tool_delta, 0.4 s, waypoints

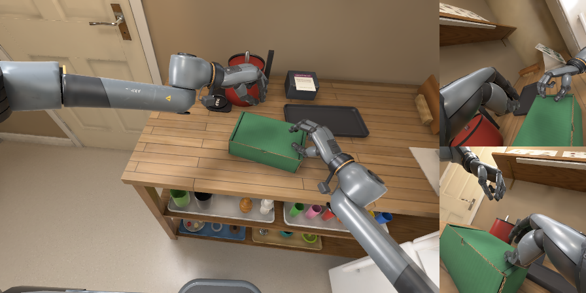R 237 492 417, -45 63 63, -9 -73 67, 30, tips 18 26 122, 26 73 124, 6 73 125, -13 40 66. L 110 376 468, 53 85 9, -78 52 -33, 3, tips 17 -36 124, 24 -52 125, 6 -57 125, -13 -40 67. Base. Head 2 52. Camera 592, 0 79 62, 100 0 0

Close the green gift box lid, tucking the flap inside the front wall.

R497497507500500500514t497485502i500499500m500500500r500501499 L453500534521515516498t500491498i500504498m500506499r500500500 B500500500
